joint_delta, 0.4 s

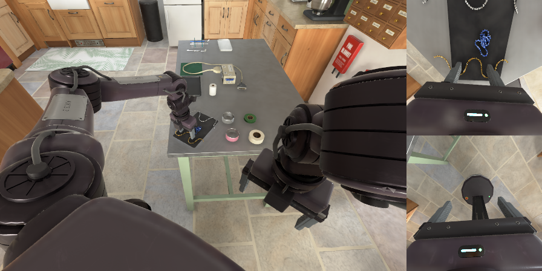R joints 150 7 -114 123 -42 41 -149, 307 28 294, 0 0 -100, 0 -100 0, 110. L joints 74 65 -96 75 -61 -3 101, 517 458 22, 14 0 -99, 2 -100 0, 60. Torso joints 811. Camera 117 51 659, 52 40 -76, 61 -79 0

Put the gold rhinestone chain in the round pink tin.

L489496499493512500497500
